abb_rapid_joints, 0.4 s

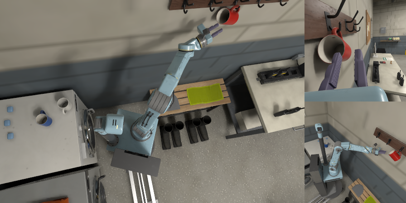R joints 27 5 13 94 60 -56 135, 556 -236 719, 59 -70 40, -79 -59 14, 26. Torso joints 590. Base. Camera -148 62 1446, 31 -6 -95, 22 -97 14
MoveAbsJ [26.7,4.6,12.9,94.3,60.5,-55.9,134.5], vmax, fine, tool0;
g_MoveTo 26.2;
Set_torso [589.7];
Set_base [0.0,0.0,0.0];

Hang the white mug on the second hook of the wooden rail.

MoveAbsJ [26.6,4.8,12.9,94.1,60.7,-55.9,134.3], vmax, fine, tool0;
Set_base [0.0,0.1,0.0];
